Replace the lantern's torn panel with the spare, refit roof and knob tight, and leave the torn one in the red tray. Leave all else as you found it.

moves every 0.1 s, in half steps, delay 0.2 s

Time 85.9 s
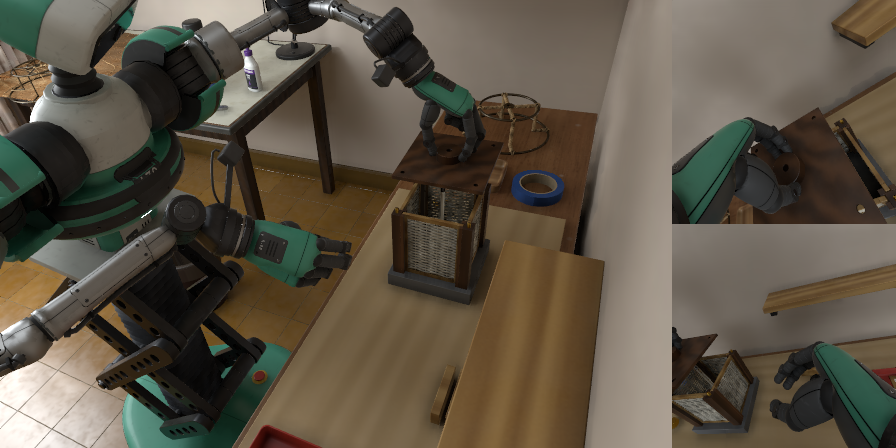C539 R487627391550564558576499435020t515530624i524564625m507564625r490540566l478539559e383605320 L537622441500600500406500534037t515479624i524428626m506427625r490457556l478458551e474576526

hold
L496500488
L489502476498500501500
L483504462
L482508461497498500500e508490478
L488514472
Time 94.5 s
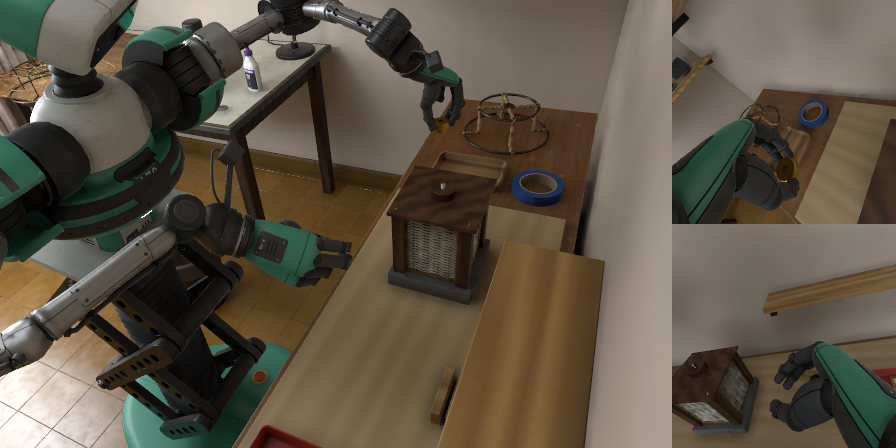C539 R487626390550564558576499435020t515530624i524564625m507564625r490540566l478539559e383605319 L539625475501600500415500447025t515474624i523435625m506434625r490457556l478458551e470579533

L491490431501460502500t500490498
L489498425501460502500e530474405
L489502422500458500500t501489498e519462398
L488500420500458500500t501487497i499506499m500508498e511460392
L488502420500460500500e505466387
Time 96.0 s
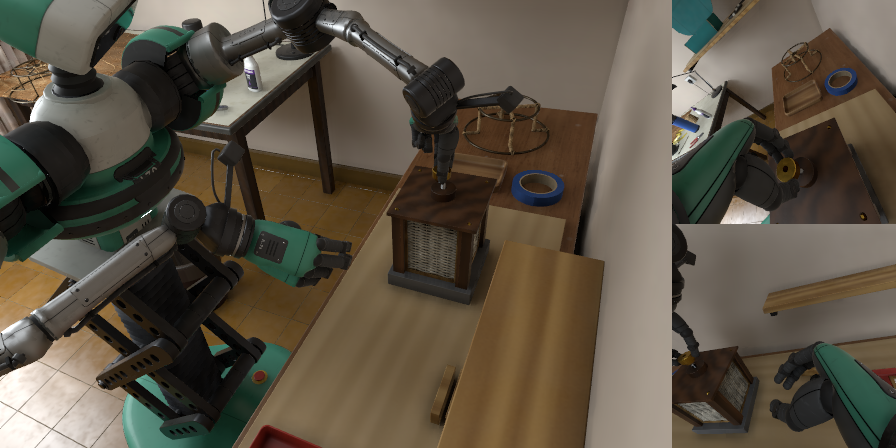C539 R487626391550564558576499435020t515530624i524564625m507564625r490540566l478539559e383605320 L534625433500600500481500402026t515475624i524435626m506433626r490459559l479459554e479568476

L502504503r500500501l500500501
L507508505t500494499i500503500m500505499
L505512503t500492498
L501512502m500505498r500500499l501500500
L500512500t500494499i499502499m500504498r500500499
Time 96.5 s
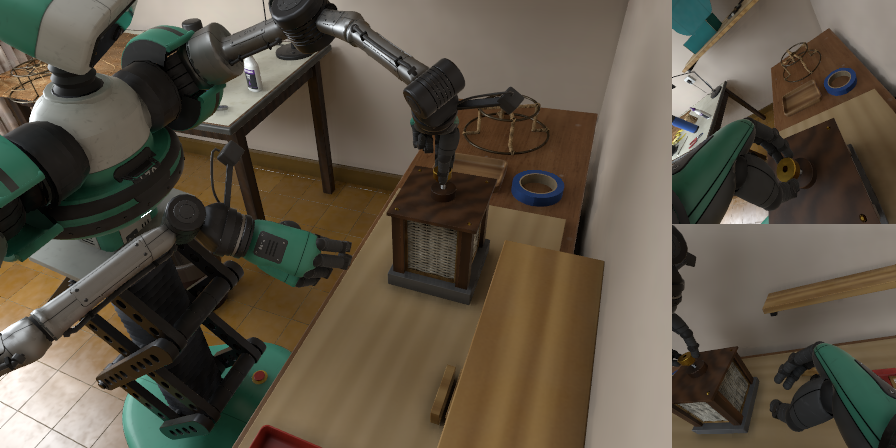C539 R487626390550564558576499435020t515530624i524564625m507564625r490540566l478539559e383605319 L534626433500600500481500402026t515475624i524435625m506433626r490458559l478459553e480568477

L500508500t500496499r500501500
L500504500t500497500i500501500m500503499r500501502l500501501
Lt501495499i500501500l500501502
Lt501492498i500503499m500505498l500500501
Lt501494499i500502499m500504499r500500499
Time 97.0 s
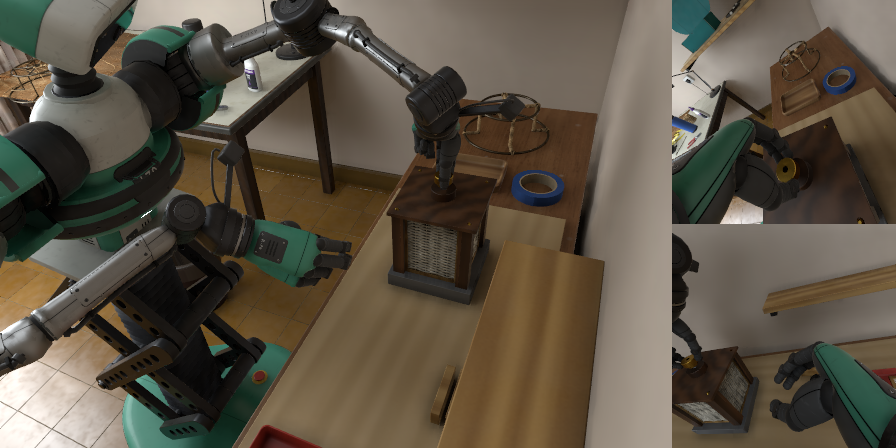C539 R487626390550564558576499435020t515530624i524564625m507564625r490540566l478539559e383605319 L535628434500600500481500402026t515475624i523435625m506433625r490459559l479460553e480570477

Lt500495499r500500499
L500498500500524500500t501493499m500505499
L500498500500568497500i499503499r500499499l501500499
L498498501500604497500m500505498e495466593
L498498501499618498500t500494499
L500498503500620500500i500502500m500503499e489486611
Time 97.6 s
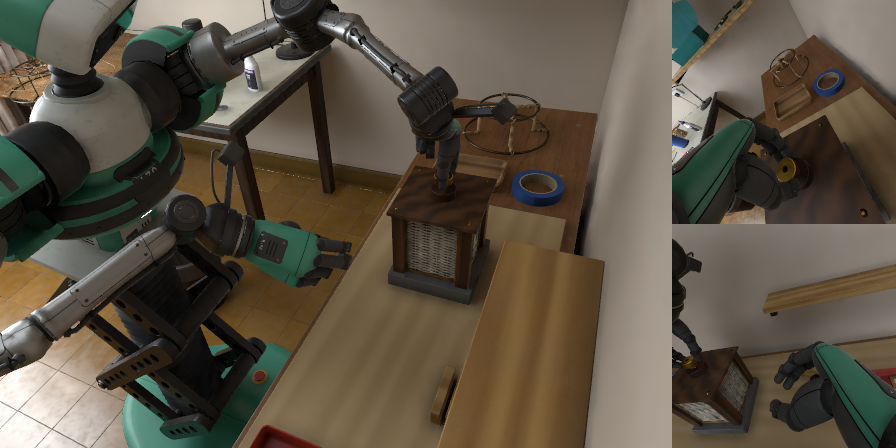C539 R487626390550564558576499435020t515530624i524564625m507564625r490540566l478539559e383605320 L535628434500600500462500408025t516475625i524435625m506434626r490459559l478460554e480568482

L501498502502620499500t498495499i500501500
L500498503502620499500r500500501l500500501e481514615
L500498503500620500500t497495499m500502499
L500498503500616500500t498496499r500501502l500500502e480532590
L501500504499610498500r500501502
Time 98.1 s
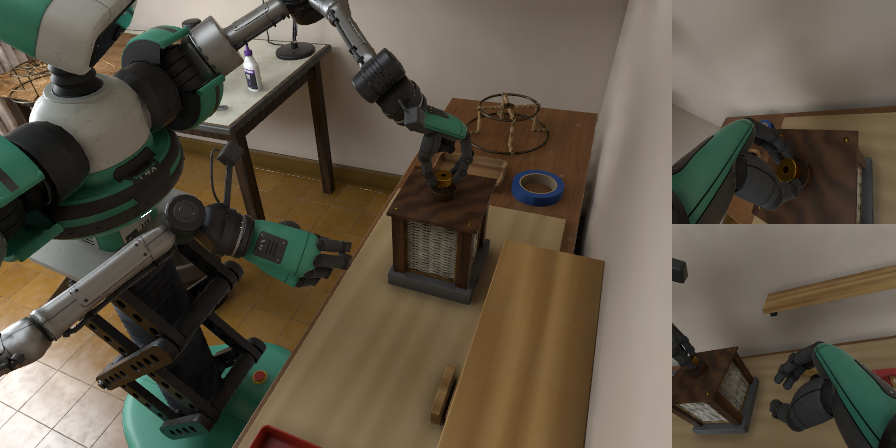C539 R487626390550564558576499435020t515530624i524564625m507564625r490540566l478539559e383605319 L534629433500600501401500486026t517476625i524435625m506434626r490458559l479460554e477565509

L501500504499606498500r500501502l501501502
L501500504500602500500t497496499
L501498504500598500500t497494499i500503500m500504499l501500500
Re499500498 L502498503498598501500t497492498i500504499r500499498l500499498e518552491
L502500503498602501500t498493499
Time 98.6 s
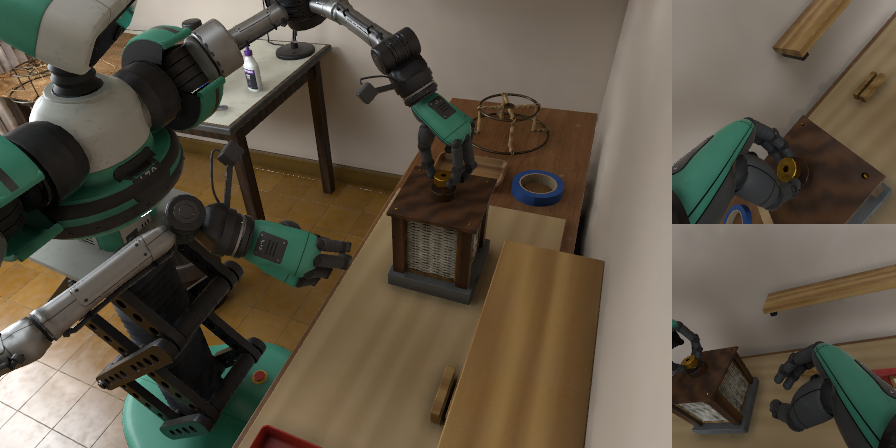C539 R487626390550564558576499435020t515530624i524564625m507564625r490540566l478539559e383605319 L534629433501600501431500573026t517475624i524434625m506433626r490459562l479461556e475575524

L502500503500608503500t498495499r500499498
L502500503501614502500t497497499i499503499
L502500503500618503500t498498499m500503498r499500500
L502500503500618503500m500503499r500501501l500501501
L501502502500600503500t500499500i500503500m500502500r500500501l500500501
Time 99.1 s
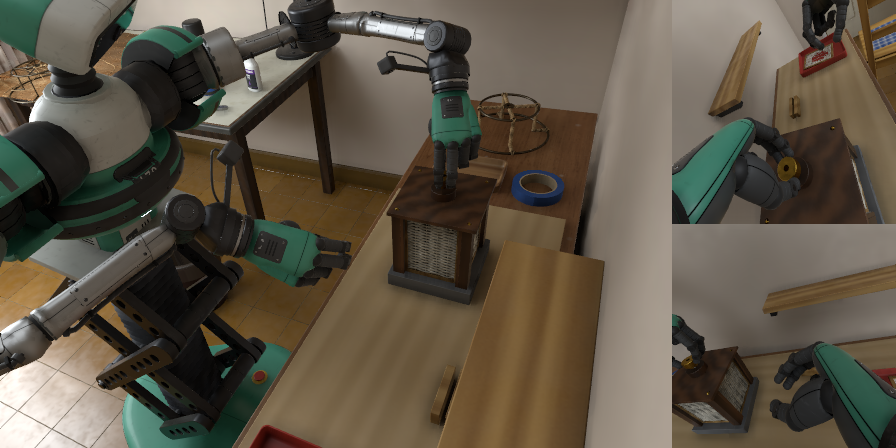C539 R487626390550564558576499435020t515530624i524564625m507564625r490540566l478539559e383605319 L534629434501600501514499599026t516474625i524433626m506433626r490458560l479460554e481585515

L500502503501558502500t501500500i500502500m500501500r500499500l500499500
L498500504501522502500t501501500i500501500m500499500r500499499l500499499
Lt501502500i500499499m500498500
Lt500503500i500498499m500497500
Lt500504501i500497500m500497500
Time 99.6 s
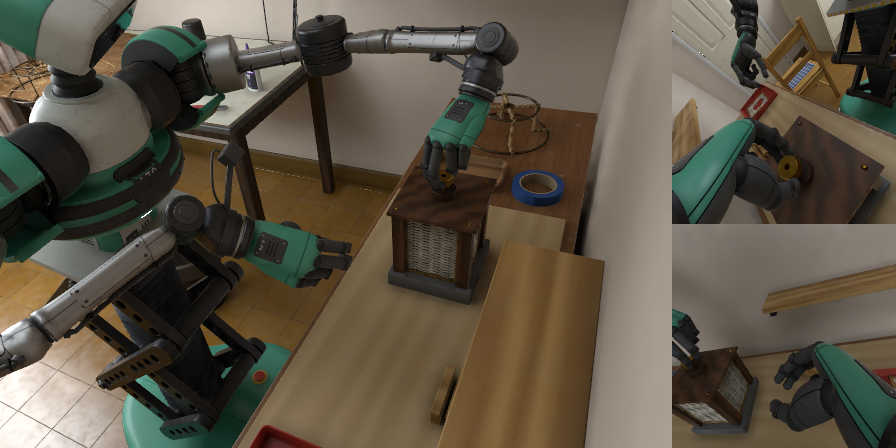C539 R487626390550564558576499435020t515530624i524564625m507564625r490540566l478539559e383605319 L535629433500600500572500569027t515474624i524432626m506433626r490458560l478459555e485587492

Lt500506500i500495500m500493499r500501502l500500501
Lt500504500r500502503l501502503
Li499497500m500497500r500502503
L500500500500484500500i499499500r500501503l501501503
L499498498500444500500m500501500l500500502e494494579
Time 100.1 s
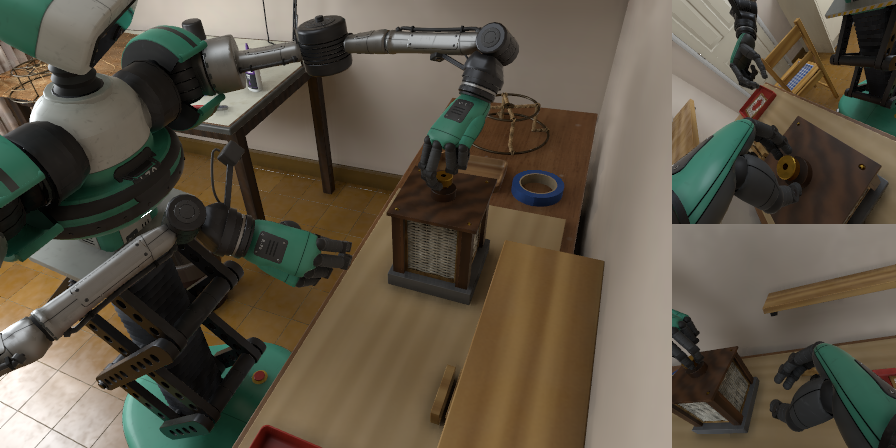C539 R487626390550564558576499435020t515530624i524564625m507564625r490540566l478539559e383605319 L534629434500600500573500569040t515481624i524426625m506425625r490459562l478460556e485587491

L498498501500406500500r500500502
L497496502500384500500l500500501
L497498502497382500500r500500501e464484615
L496498498497386500500
L498498497497392500500
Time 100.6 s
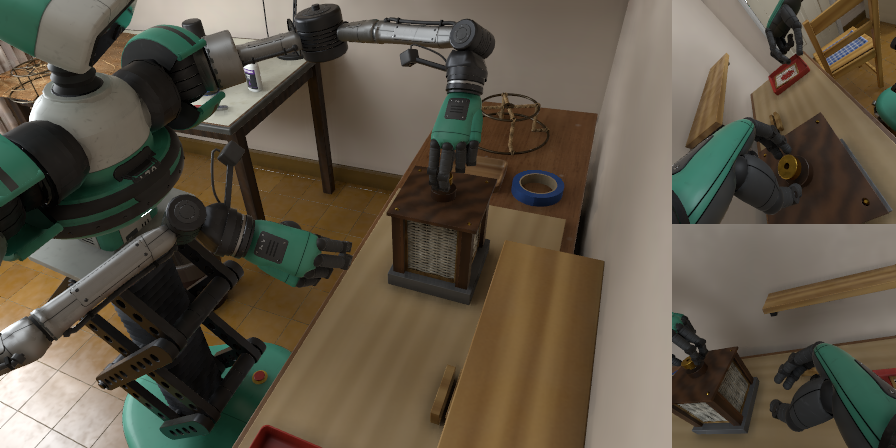C539 R487626391550564558576499435020t515530624i524564625m507564625r490540566l478539559e382604320 L535629434500600502527498596041t515481624i523425625m506425626r490460565l479461559e482586510

L500500497497394500500
L502498499496398498500
L500498500499398498500e493466498
L500498500499396498500
L500498497499394498500
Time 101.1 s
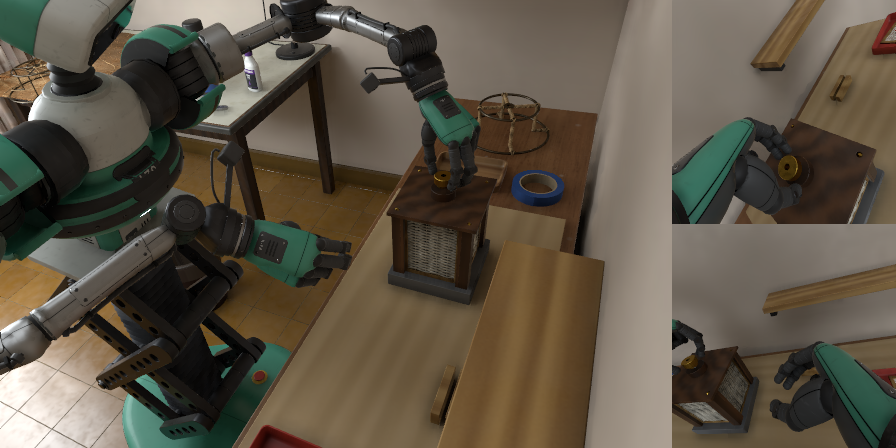C539 R487626390550564558576499435020t515530624i524564625m507564625r490540566l478539559e382604320 L534629434499600500439499579041t515481624i523425625m506425626r490460566l479461559e475580525

L503498498500388500500e519464434
L502498499500382500500
L502496499502378499500e522466396
L499498498503380500500t500496500i500504500m500504500
L500498500502380503500t500495500i500505500m500505500
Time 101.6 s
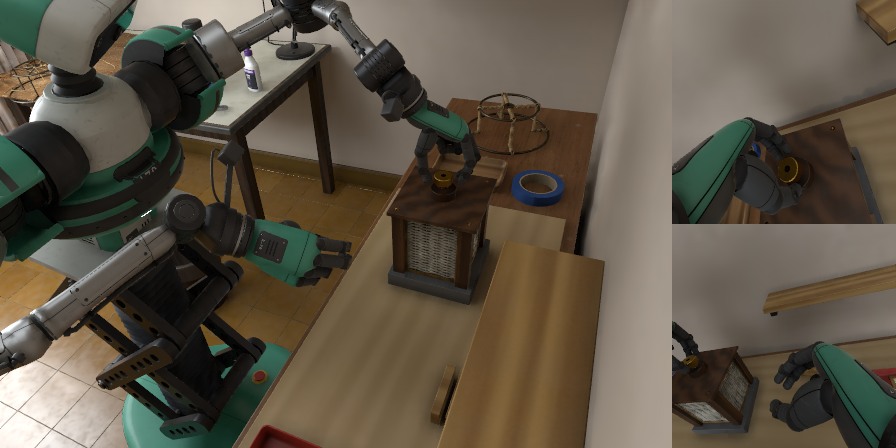C539 R487626391550564558576499435020t515530624i524564625m507564625r490540566l478539559e383605319 L535629434499600499400499497041t515481624i523425625m506425626r490460566l479461559e478572514

L500500500502380503500t500495500i500505500m500505500e511506384
L499502498501378502500t500499500i500505500m500505500e502508381
L497500500501392502500t500496499i500501499m500501499e496508396
L497498500501434502500t501490498i500503499m500503498r500499498l500500498
L497498500501474502500t501482495i499507498m500508497r500500497
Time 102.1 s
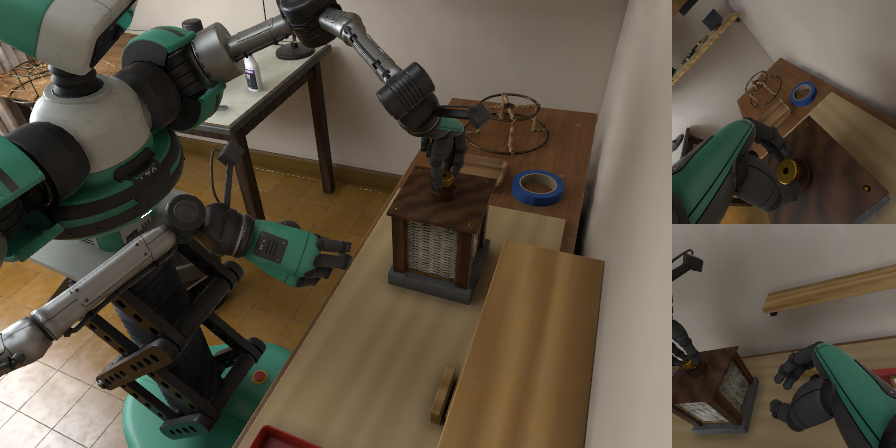C539 R487626390550564558576499435020t515530624i524564625m507564625r490540566l478539559e383605319 L535629434501600499452500412032t515478625i523431625m506431626r490460566l479461559e482571486

L498500501501494502500t502481495i499509498m500510497l501500497
L500498503500512500500r500500497
L500498503500554500500i499506499r500500497l501499498
L500498503502596499500t501488498i500503500m500505499r500500497l500500498e497470584
L500498503502616499500t500486496i500504499m500506498r500500497l500500498
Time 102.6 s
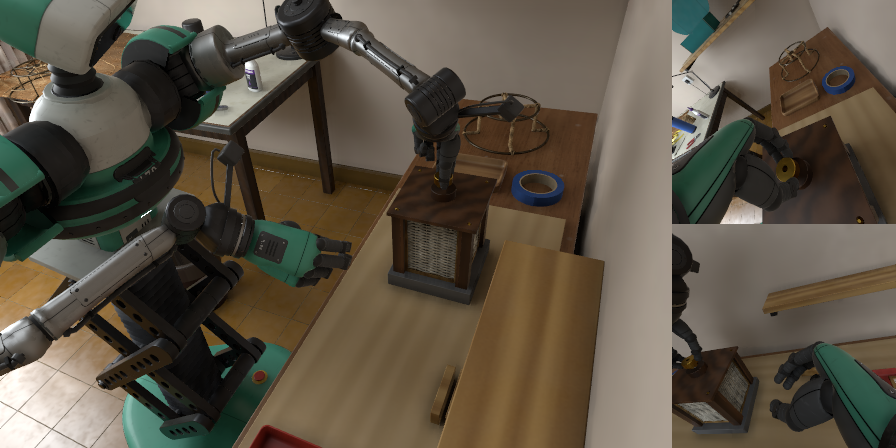C539 R487626390550564558576499435020t515530624i524564625m507564625r490540566l478539559e383605320 L535629433500600500478500402024t515473624i523435624m506433624r491460562l479461556e481572478

L500500503502620499500t500484496i499505499m500507498l500500498
L502500503500622500500t499483495i499506498r499499498l500499498
L502498503500622500500l500499498
L501500504499622498500t499484496i500505499m500506498r500499498e477524610
L501500504499620498500t499485496r500499499l500499499
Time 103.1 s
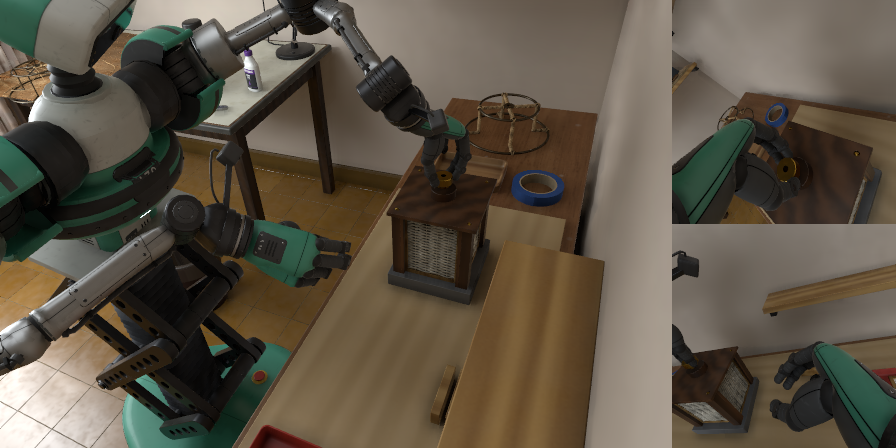C539 R487626390550564558576499435020t515530624i524564625m507564625r490540566l478539559e382604319 L534629433500600501409500459024t516474624i523435625m506434625r490460558l479460553e480568502

L501500504500614497500t498485496i499504499
L502500503500608500500
L502500503500604500500t497488497m500505498r500499499l500499499e490528533
L502500503499600498500
L502500503499600498500r500498499
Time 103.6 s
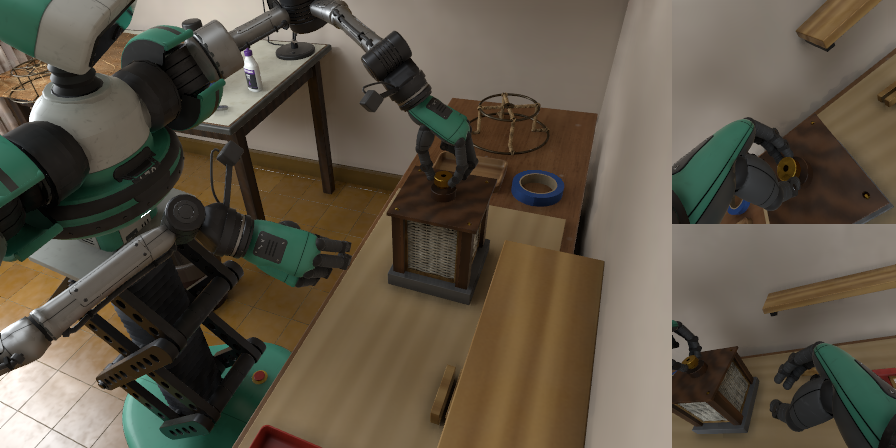C539 R487626390550564558576499435020t515530624i524564625m507564625r490540566l478539559e383605319 L534629433500600501416499555024t517473624i524434625m506433625r490459557l478459551e476576523

L502500503498602501500m500506498e521550475
L502500503498606501500
L502500503498612501500
L504500502500618500500
L503500500500620500500
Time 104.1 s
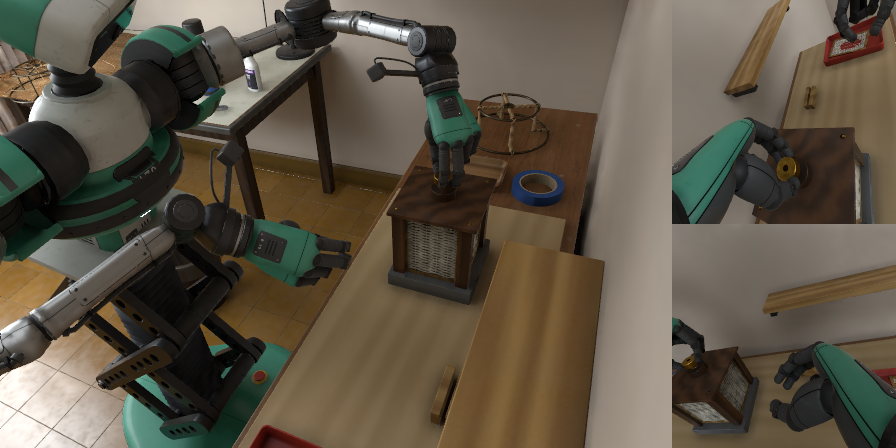C539 R487626390550564558576499435020t515530624i524564625m507564625r490540566l478539559e382604320 L534629434500600501488499599024t516473624i523434625m506433625r490457556l478458551e479585520

L503500500498610501500t498492498i499505499m500506498
L502500499498572501500t499497499i500502499m500502499
L502500499500532500500t500501500i500499500m500499500
L500500500t500501500
Lt499502500i500498500m500498500
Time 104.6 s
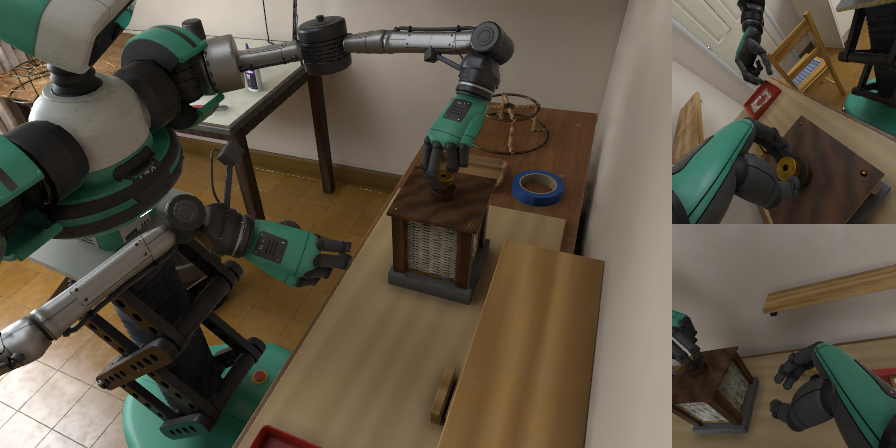C539 R487626390550564558576499435020t515530624i524564625m507564625r490540566l478539559e383604320 L534629434500600500570500571025t517473624i524433625m506432625r490457556l478458550e485588494

L500500500501502502500t499502500i500498500m500498500
Lt499505500i500495500m500495500r500501501l500501501
Lt499505500r500501502l501503503
Li500497500r500502506l500501504
L498498501500496500500t500502500r500501504l500501503
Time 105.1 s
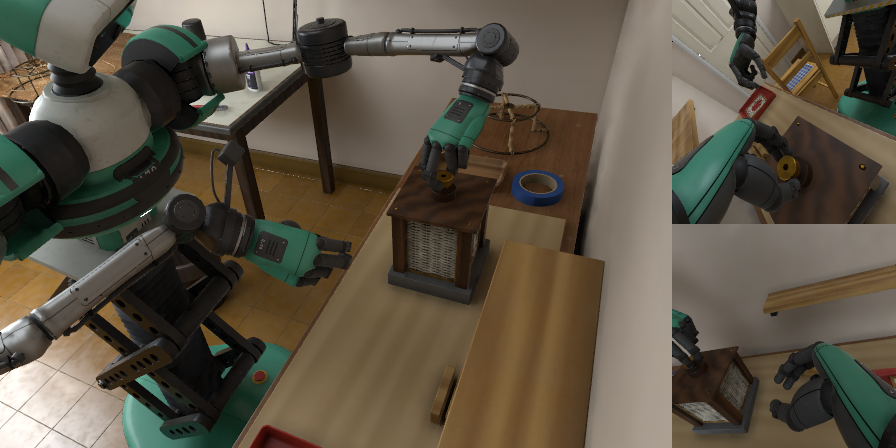C539 R487626390550564558576499435020t515530624i524564625m507564625r490540566l478539559e383604320 L534629434500600500573500569032t516476624i524429625m506428625r490457556l478458551e485588491

L498498501500464500500i500499500r500501507l501501505e498494555
L500500500500422500500t500501500
L500498503499392498500r500501503l501500504
L497498502497382500500r500500502l500500502e467492629
L497496502497382500500
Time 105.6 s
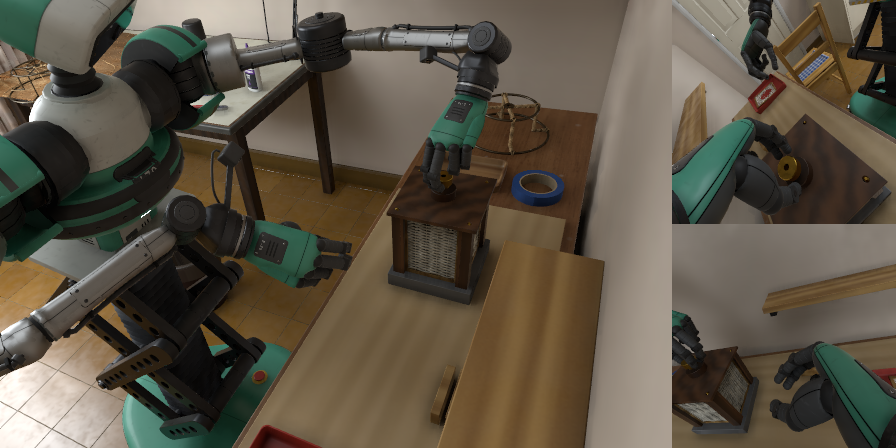C539 R487627390550564558576500435020t515530624i524564625m507564625r490540566l478539559e382604320 L535629434500600501554499584039t515480624i524426625m506425625r490459564l479461557e485587501

L499498498497388500500
L500498497497394500500e471474554
L500498497497398500500
L500498500497398500500
L500498500499396498500
